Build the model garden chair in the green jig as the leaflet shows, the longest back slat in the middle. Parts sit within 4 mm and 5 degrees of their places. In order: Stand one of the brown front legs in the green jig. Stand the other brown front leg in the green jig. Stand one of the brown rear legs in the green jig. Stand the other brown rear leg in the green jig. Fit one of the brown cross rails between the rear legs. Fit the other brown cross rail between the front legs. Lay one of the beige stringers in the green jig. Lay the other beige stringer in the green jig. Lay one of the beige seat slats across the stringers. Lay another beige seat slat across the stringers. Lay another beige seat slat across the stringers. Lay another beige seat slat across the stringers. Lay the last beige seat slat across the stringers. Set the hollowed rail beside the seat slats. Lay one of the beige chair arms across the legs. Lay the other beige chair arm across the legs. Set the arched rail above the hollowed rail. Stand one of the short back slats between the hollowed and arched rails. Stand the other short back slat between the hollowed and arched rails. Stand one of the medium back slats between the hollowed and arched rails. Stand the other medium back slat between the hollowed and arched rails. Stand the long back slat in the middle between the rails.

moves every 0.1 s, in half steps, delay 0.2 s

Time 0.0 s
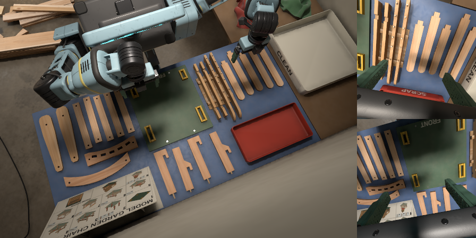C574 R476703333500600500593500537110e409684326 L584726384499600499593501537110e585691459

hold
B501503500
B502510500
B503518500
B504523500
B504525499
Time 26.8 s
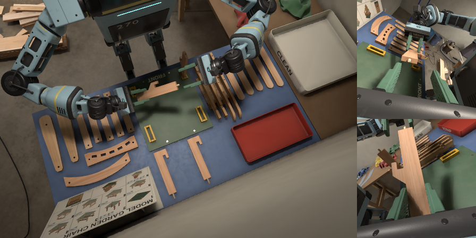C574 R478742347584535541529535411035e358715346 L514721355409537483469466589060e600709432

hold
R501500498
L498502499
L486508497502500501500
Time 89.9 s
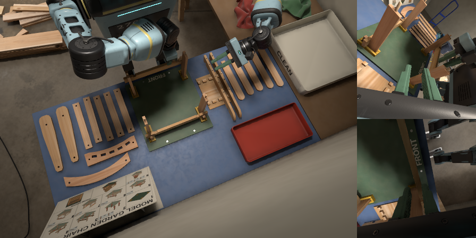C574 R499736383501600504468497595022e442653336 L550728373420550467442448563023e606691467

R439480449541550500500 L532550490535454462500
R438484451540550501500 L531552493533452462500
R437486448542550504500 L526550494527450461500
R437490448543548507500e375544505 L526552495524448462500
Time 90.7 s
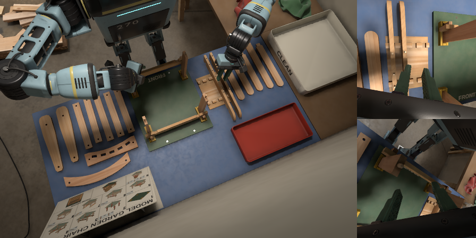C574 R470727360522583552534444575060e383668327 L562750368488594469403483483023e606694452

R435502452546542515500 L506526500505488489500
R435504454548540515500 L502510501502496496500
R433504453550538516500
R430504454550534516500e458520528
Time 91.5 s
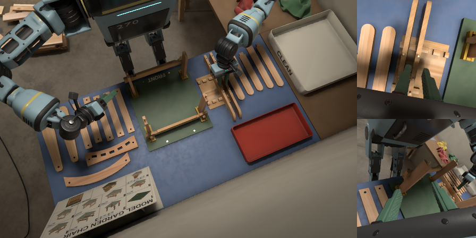C574 R440727339550540577572431489060e354682341 L565759368511596474407500463023e605699443

R416500463551520512500
R410500465544516509500
R424500473527510507500
R444500484514504503500
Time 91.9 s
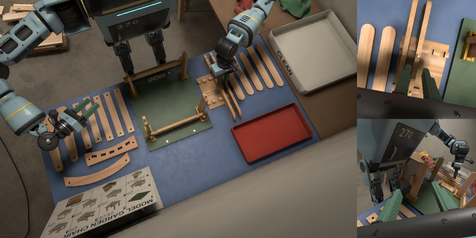C574 R422728331563514576572452450060e349687346 L565759368511596474407500463023e605699443

R473498491e500496500
R493500497
hold
hold
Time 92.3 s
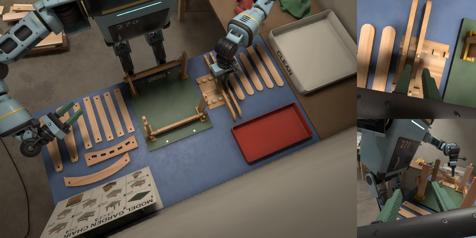C574 R410728327567505574570462439060e347688348 L565758368511596474407500463023e605699443

L500518500
L500534500
L500538500
L500534500
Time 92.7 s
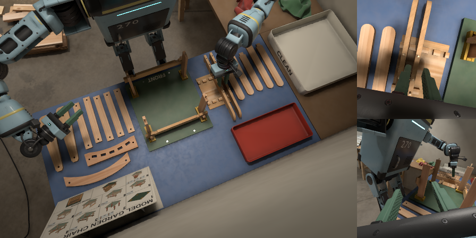C574 R410728327566505575570462440060e347688348 L565760367511596474407500463023e605699443

L499534502
L500530500e500506496
L500530500
L500526500
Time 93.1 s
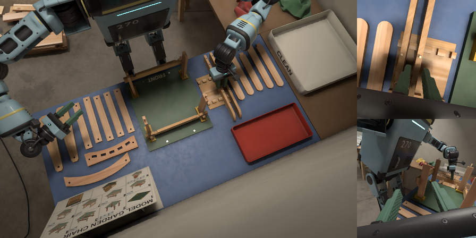C574 R410728327566505575571462440060e347688348 L565768368511596474407500463023e604703443

L500516500
hold
hold
L500500500500500500477
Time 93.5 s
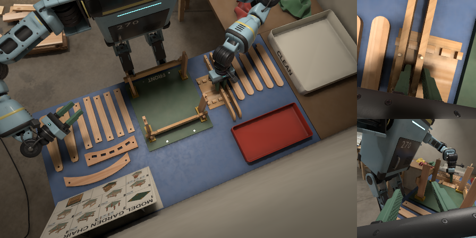C574 R410728327566505575571462440060e347688348 L565773367511596474407500463023e604704442

hold
hold
hold
L499496502
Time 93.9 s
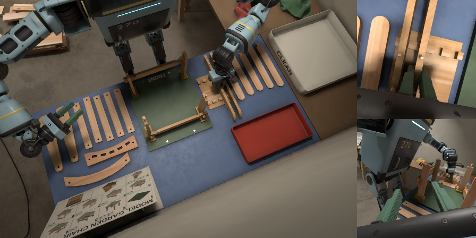C574 R410728327566505575571462440060e347688348 L565774367511596474407500463011e604704442

L499480502
L500460500
L499444497
L493434495
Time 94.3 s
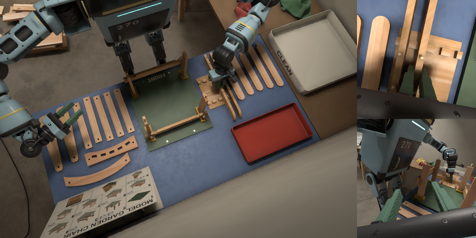C574 R410728327566505575571462440060e347688348 L565772368511596474407500463011e604704443

L482420491
L474408485e501468470
L468406483
R500500500 L468412483
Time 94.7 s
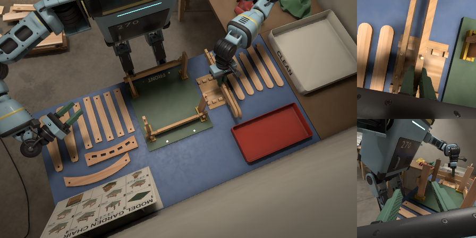C574 R410728327566505575571462440060e347688348 L563757367511596474407500463011e605699441

L471430486
L479450489
L490476494
hold
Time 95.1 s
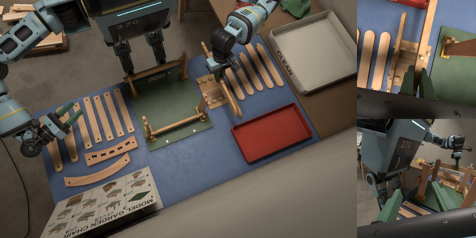C574 R410728327566505575571462440060e347688348 L556738363511596474407500463011e604693433

hold
L489476491
L475450483
L458428476500498500500e482466439
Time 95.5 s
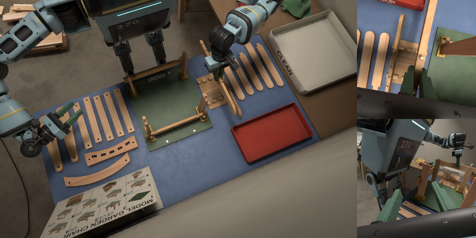C574 R410728327566505575571462440060e347688348 L555735363511596474407500463011e604692430

L443414470e472456421
L426418465502500501500e457446409
L410436461504502502500e446438406
L400474459513502505500e438440410
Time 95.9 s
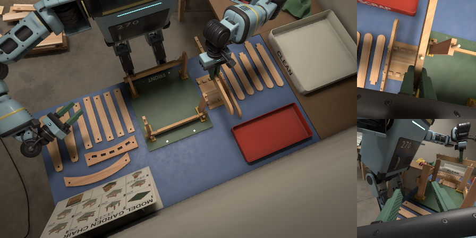C574 R410728327566505575571462440060e347688348 L548723359511596474407500462011e600686418

L396510459520500510500e428464412
L396538464523500512500e423502414
L398554469525500512500e423526423
L398562469520500510500
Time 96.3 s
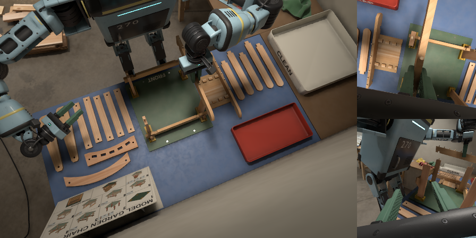C574 R410728327566505575571462440060e347688348 L525714349507598484407501463011e586674398

L399560467512500507500
L399560467
L399560467502502501500
L404564469
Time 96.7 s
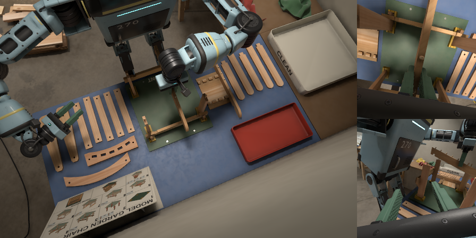C574 R410728327566505575571462440060e347688348 L502726342500600500407500463011e568681382

L416570472
L442564478
L465552486
L486528492
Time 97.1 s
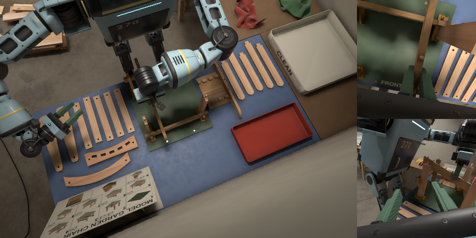C574 R410728327566505575571462440060e347688348 L481740336500600501407501463011e548688373

L498510499
hold
hold
L501508498
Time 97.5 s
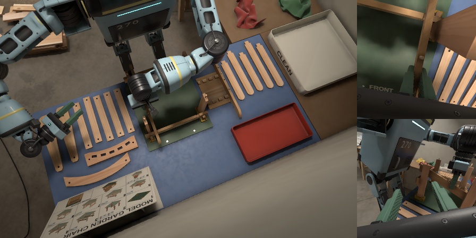C574 R410728327566505575571462440060e347688348 L476748334500600501407500463011e543692372

L501516498497500501500
L500518500
L500518500
L500518500
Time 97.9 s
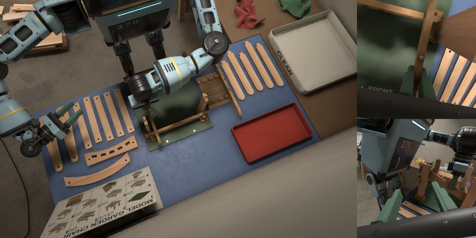C574 R410728327566505575571462440060e347688348 L476750334500600500407500463011e544693372

L500516500
L500516500
L500518500
L500512500
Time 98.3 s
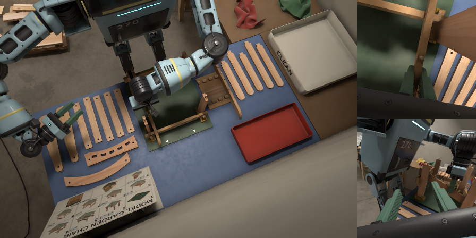C574 R410728327566505575571462440060e347688348 L476753334499600499407499463011e544695373

hold
hold
L500502500500500500514
L500502500500500500511
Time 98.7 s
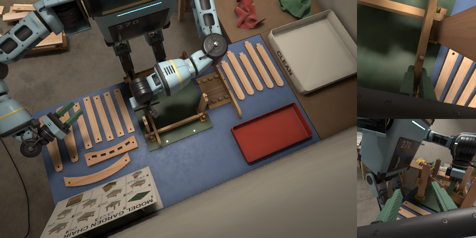C574 R410728327566505575571462440060e347688348 L476756334499600500407499463011e543696373

hold
hold
L500494500
L500476500
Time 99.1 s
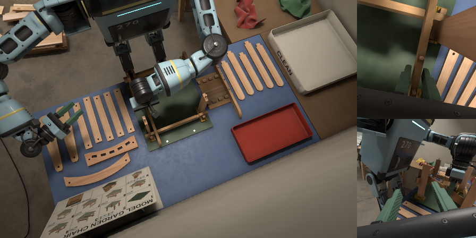C574 R410728327566505575571462440060e347688348 L476756334499600500407499463022e543696373

L502456501
L502444501
L507438503501504498500
L529438514501520498500
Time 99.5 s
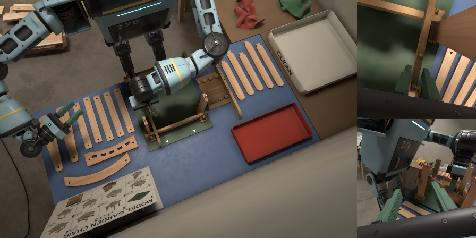C574 R410728327566505575571462440060e347688348 L476752334499600499407499463022e544693373

L550444521500536496500
L564464524500550494500
L567484525500560494503
L566498525501564492500
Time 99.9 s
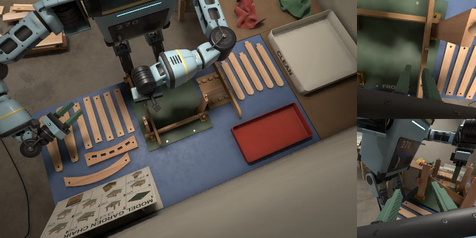C574 R410728327566505575570462440060e347688348 L483738337501600499403501477022e550686374

L564504524503564493500
L564506524503564493500
L564508524503564493500
L564512524503564493500
